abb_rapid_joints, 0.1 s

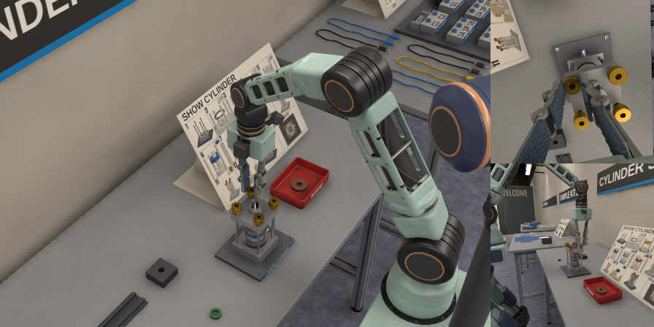R joints -6 26 -23 105 12 52 69, 488 -103 183, -1 -1 -100, -100 2 1, 24. Torso joints 371. Camera -104 858 1289, 40 -62 -67, -85 -53 -1
MoveAbsJ [-6.2,26.0,-23.3,105.2,12.3,51.5,68.6], vmax, fine, tool0;
g_MoveTo 23.6;
Set_torso [371.0];

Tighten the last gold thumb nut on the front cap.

MoveAbsJ [-11.3,27.1,-29.7,105.3,15.8,51.9,93.8], vmax, fine, tool0;
g_MoveTo 14.0;
